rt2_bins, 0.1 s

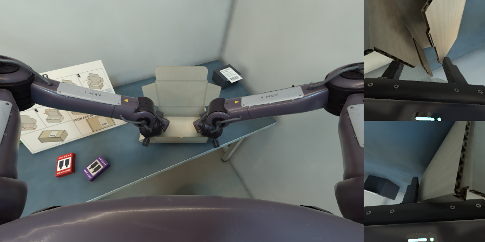R 525 -114 837, 69 -6 -72, -28 89 -35, 22. L 528 114 848, 71 5 -70, 31 87 38, 72. Base. Head 0 56. Camera 120 -1 1419, 56 0 -83, 0 -100 0

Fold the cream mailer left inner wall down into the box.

0 128 128 128 128 128 128 216 129 128 130 116 134 132 115 128 128 128 128 128
